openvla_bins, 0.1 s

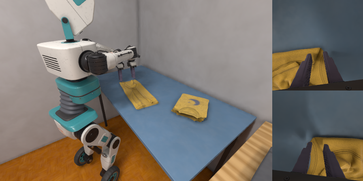R -28 -143 1267, 10 85 51, 36 45 -82, 30. L -154 -112 1223, 4 87 50, -36 -45 82, 30. Base. Camera 555, -4 -87 -50

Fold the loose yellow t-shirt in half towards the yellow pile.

128 129 130 127 127 129 68 128 129 130 128 128 128 68 128 128 128
